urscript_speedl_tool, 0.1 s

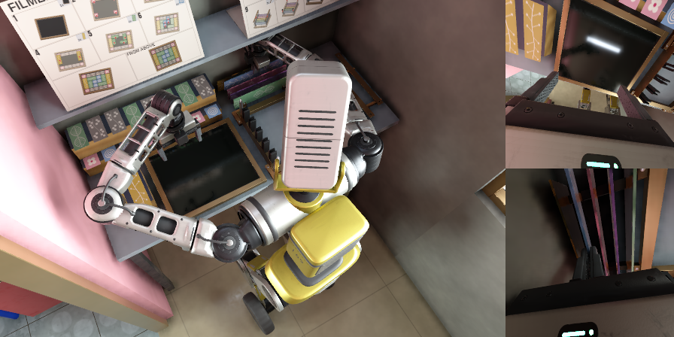R -6 1143 1026, -8 99 15, 47 16 -87, 4. L -229 995 591, 0 100 0, 83 0 56, 110. Base. Camera 2049, -1 89 46, 100 1 0

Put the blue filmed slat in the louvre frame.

speedl(in_tool([0.000, 0.000, 0.000, 0.00, 0.00, 0.00]), a=5) # right
rq_move(242) # right
speedl(in_tool([0.000, 0.000, 0.000, 0.00, 0.00, 0.00]), a=5) # left
rq_move(0) # left
set_base([0.000, 0.000, 0.00])
